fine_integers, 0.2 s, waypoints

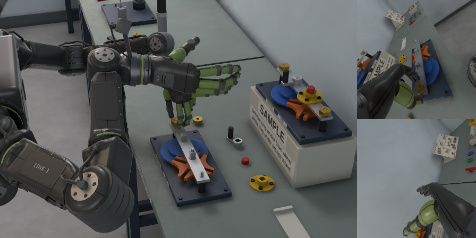R 489 -224 482, 90 44 4, 43 -88 -21, 96, tips 15 -12 123, 21 106 124, 4 106 125, -13 107 122, -28 104 102. L 510 167 85, 0 0 -100, -29 96 0, 41, tips 15 -19 124, 24 -74 126, 6 -75 125, -10 -40 63, -21 -39 58. Base. Camera 143 -1241 1027, 22 81 -54, 96 -26 -1
48897,-22425,48238,-18908,-2264,-18652,9600,1494,-1203,12306,2111,10564,12424,394,10632,12533,-1255,10667,12163,-2815,10435,10223,51035,16719,8505,-4651,31050,74,4067,1499,-1884,12408,2375,-7438,12553,649,-7464,12538,-989,-4014,6297,-2119,-3949,5809,0,0,0

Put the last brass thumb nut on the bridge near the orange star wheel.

48882,-22415,48247,-18901,-2271,-18663,9600,1492,-1200,12307,2112,10562,12425,393,10631,12533,-1256,10666,12164,-2816,10434,10224,51012,16848,8399,-4658,31053,75,4097,1489,-1912,12405,2376,-7494,12538,653,-7472,12543,-987,-4013,6560,-2112,-3913,5949,0,-2,0
